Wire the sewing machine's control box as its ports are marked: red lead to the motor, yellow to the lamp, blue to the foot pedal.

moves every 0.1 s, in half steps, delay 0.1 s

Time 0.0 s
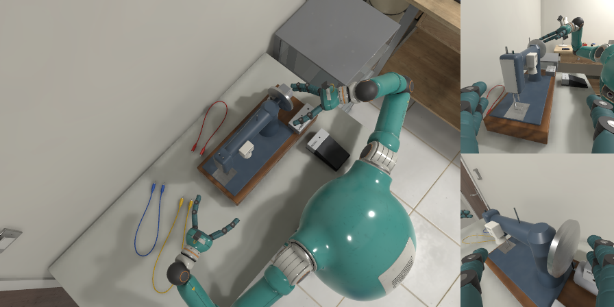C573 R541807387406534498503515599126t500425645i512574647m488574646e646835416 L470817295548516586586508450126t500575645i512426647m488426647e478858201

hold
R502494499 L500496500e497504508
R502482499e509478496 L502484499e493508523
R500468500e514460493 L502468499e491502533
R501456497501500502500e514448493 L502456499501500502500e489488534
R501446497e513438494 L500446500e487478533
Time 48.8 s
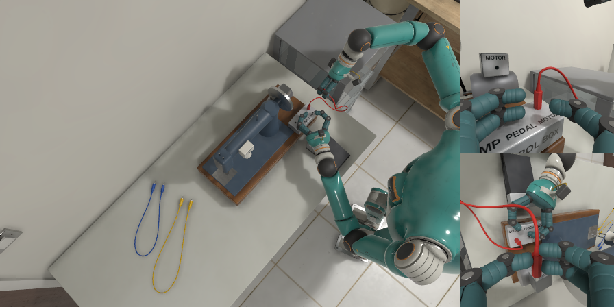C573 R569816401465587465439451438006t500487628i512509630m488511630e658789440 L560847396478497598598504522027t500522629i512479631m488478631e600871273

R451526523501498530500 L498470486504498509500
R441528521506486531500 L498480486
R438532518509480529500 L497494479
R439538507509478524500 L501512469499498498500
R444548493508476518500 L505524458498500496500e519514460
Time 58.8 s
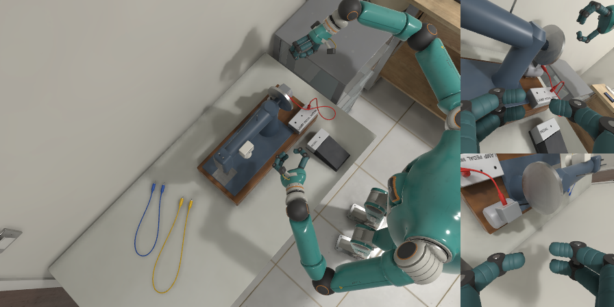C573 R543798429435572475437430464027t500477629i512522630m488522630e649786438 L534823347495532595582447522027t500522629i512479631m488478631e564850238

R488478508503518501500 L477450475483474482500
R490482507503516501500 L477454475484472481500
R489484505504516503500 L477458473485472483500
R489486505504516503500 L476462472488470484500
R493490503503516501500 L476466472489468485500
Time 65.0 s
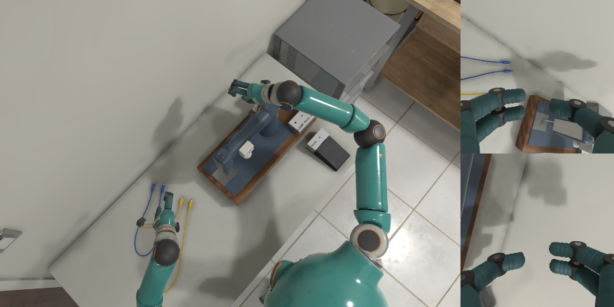C573 R490789388436569535432428516027t500477629i512522630m488522630e592780346 L428800298478568570536439571027t500522629i512479631m488478631e419815211

B507527488
B506525489
B506524490
B506523490
B505521490
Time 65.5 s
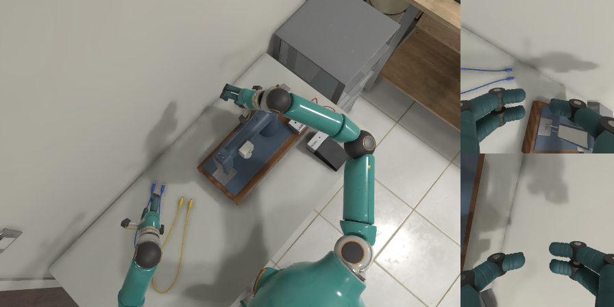C573 R484789384438568538433428519027t500477629i512522630m488522630e584780338 L418800298481568571539439569027t500522629i512479631m488478631e405815211

B505518491
B504516493
B504515494
B503513494
B503511495
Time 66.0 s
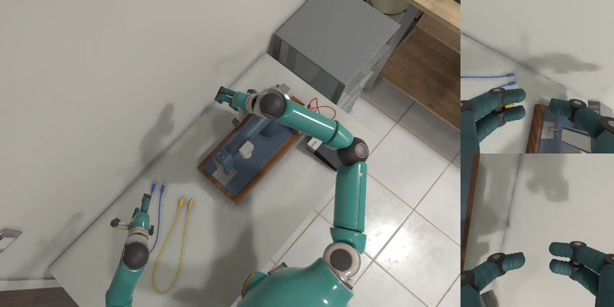C573 R480789382439568540433428521027t500477629i512522630m488522630e578780333 L411800298483568571542439568027t500522629i512479631m488478631e396815212

B502509496
B501507497
B501505498
hold
hold
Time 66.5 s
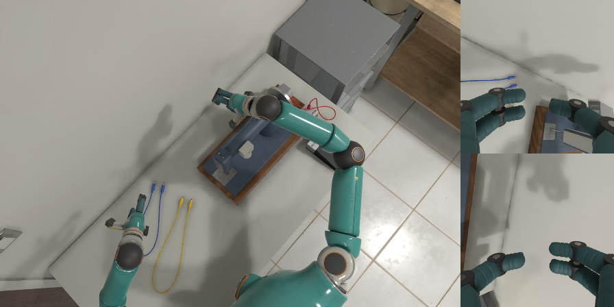C573 R478789381440569541434429522027t500477629i512522630m488522630e576780330 L408800297484568572542439567027t500522629i512479631m488478631e391815212

hold
hold
hold
hold
hold
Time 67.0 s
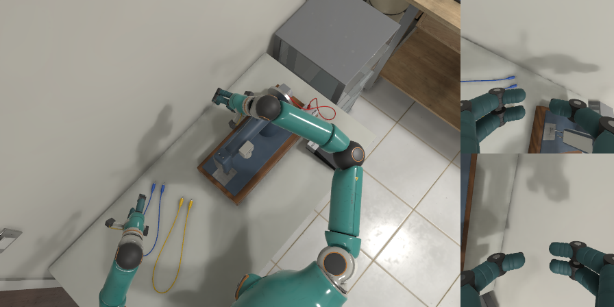C573 R478789381440569541434428522027t500477629i512522630m488522630e576780330 L408800298484568572543439567027t500522629i512479631m488478631e391815212

hold
R497498499501498497500 L499498494511512499500
R492498497504496494500 L499498487521524497500
R485504496504494489500 L500500476518530492500
R476510496503494488500 L502500466514532487500
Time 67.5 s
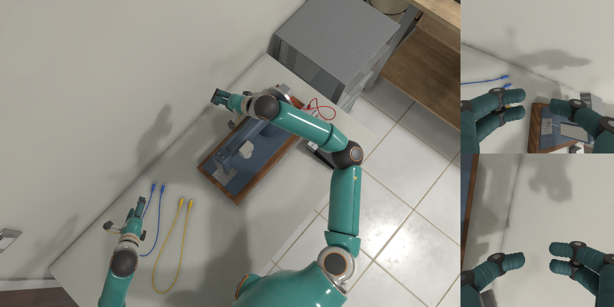C573 R477789381441570541431430519027t500477629i512522630m488522630e574780330 L408800296494561579549433556027t500522629i512479631m488478631e391819207

R466518494499494485500 L509500454505532482500
R458528491499496483500 L516498444495530480500
R450534484499496483500 L525494435487528482500e498504481
R447538476499496483500 L534492431483526482500
R444540469499496483500 L544486429477524480500
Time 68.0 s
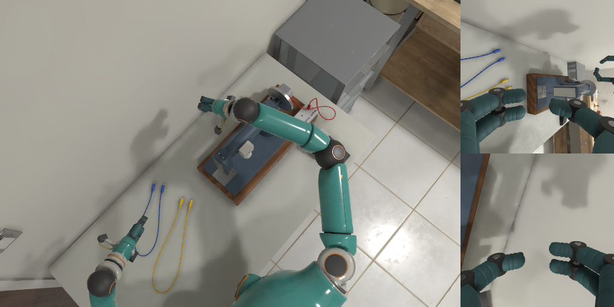C573 R466797378450578538420442516027t500477629i512522630m488522630e562779331 L414799281527561575550425543027t500522629i512479631m488478631e391825196

R444544460499498483500 L551482430474520481500e480458476
R441548450499498483500 L559480433469516481500e477444475
R444550442497498484500 L564480439467510482500e479436474
R447552439496500482500 L565480450466504483500e484438485
R447556434496500482500 L560486459464500484500
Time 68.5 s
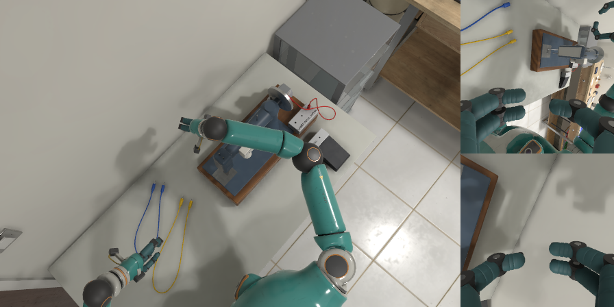C573 R451810364463586535412456515027t500477629i512522630m488522630e544781329 L430794262548570553544429555027t500522629i512479631m488478631e386814190

R453556434495500485500 L551494472465494486500
R460556435496502486500 L543502484465490488500
R468552436494502487500 L533510495466486489500
R472550436494502487500 L520520506468482493500
R476548440492502488500e463512482 L509528514469478495500
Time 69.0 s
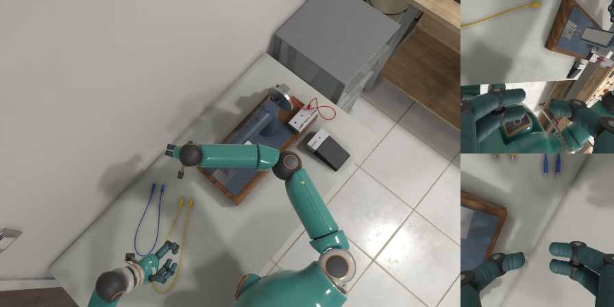C573 R440825346476592531406470518027t500477629i512522630m488522630e528784324 L442794257554578533529446579027t500522629i512479631m488478631e384803193

R483548444493500490500e466512485 L499534521471476496500
R488544450494500492500 L490542525473476499500
R491542453494502492500 L484548527474474501500
R495542456493502490500 L477552531474472501500
R497538460492500493500 L471552533477472502500
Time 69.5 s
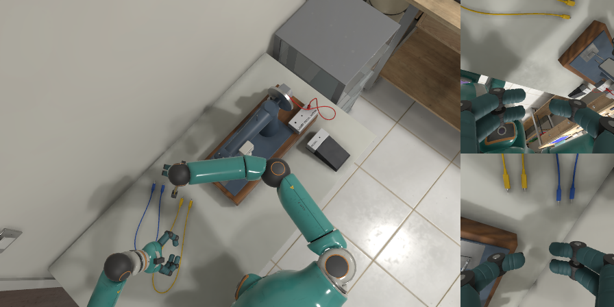C573 R437837331485595526404480520027t500477629i512522630m488522630e520789320 L440806263549584523507470595027t500522629i512479631m488478631e385801196

R498536463493502494500 L468554535478472504500
R499534465493502494500 L467556533478470504500
R503532468493500494500 L464556532478470506500
R503530470493500494500 L462556533479470508500
R505528473493502494500 L462556533481468507500
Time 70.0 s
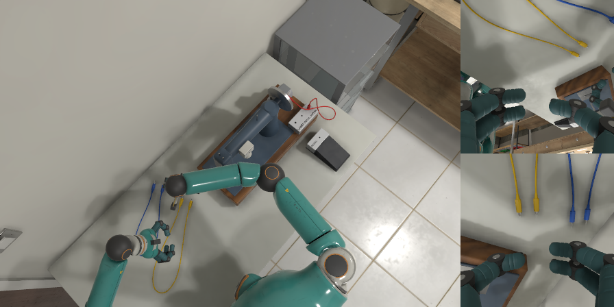C573 R437847321491598520403487522027t500477629i512522630m488522630e516794317 L430821272541590516480492598027t500522629i512479631m488478631e386803200

R505528473493502494500 L462556531482468508500
R506524475493500494500 L461554529482468508500
R507522477494500496500 L463552529483468510500
R509522481494500496500 L463550529485466509500
R508520483494500496500 L466546527485466509500
